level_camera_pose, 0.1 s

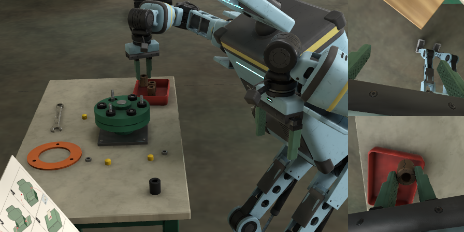R -123 696 1760, 0 100 0, -93 0 -37, 29. L 216 567 1021, 0 100 0, -43 0 90, 110. Base. Camera 817, -1 44 90, 100 2 0
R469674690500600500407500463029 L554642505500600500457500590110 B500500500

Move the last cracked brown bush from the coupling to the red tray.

R473678696501600501405501468021
